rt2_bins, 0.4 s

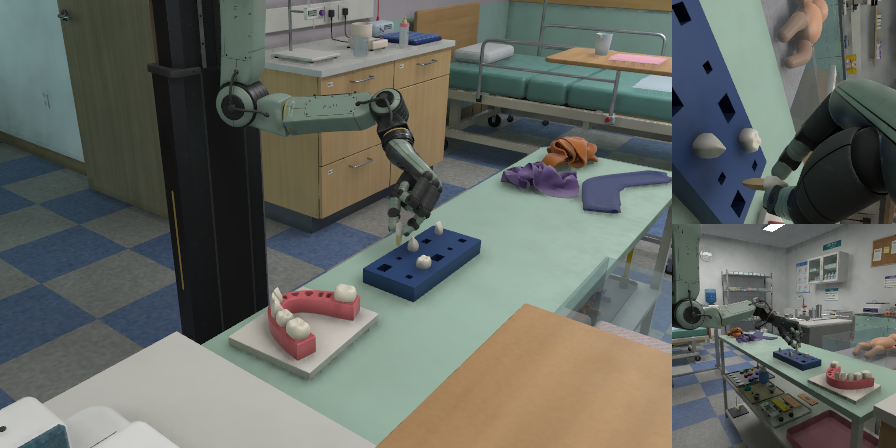R 497 -2 100, 10 -66 -74, 99 9 6, 1, tips 19 41 149, 22 69 151, 8 53 83, -13 50 73. Camera 1185 -882 605, -64 65 -41, 71 70 0

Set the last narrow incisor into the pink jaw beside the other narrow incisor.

0 130 126 131 129 127 128 254 128 128 128 128 128 128 128 128 128 128 128 128
